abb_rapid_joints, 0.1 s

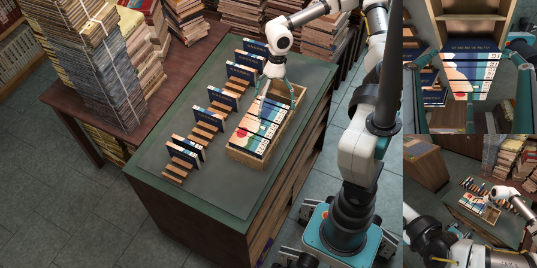R joints 114 68 -117 117 -73 64 72, 433 -173 133, 0 35 -94, -87 47 18, 166, tips 0 -93 199, 82 48 199, -70 41 203. Torso joints 276. Base. Camera -18 717 1397, 40 -42 -81, -84 -52 -15
MoveAbsJ [114.5,68.1,-117.3,117.2,-73.4,64.0,72.4], vmax, fine, tool0;
g_MoveTo 166.0;
Set_thumb [0.0,-93.1,198.8];
Set_index [81.7,47.8,198.9];
Set_middle [-69.6,40.5,202.5];
Set_torso [275.6];
Set_base [0.0,0.0,0.0];

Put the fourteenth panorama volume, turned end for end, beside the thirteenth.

MoveAbsJ [116.0,69.1,-115.6,114.6,-70.8,67.7,69.4], vmax, fine, tool0;
g_MoveTo 174.9;
Set_thumb [0.0,-107.1,192.8];
Set_index [94.7,54.8,191.0];
Set_middle [-91.6,52.5,193.6];
Set_base [0.0,-0.1,0.0];
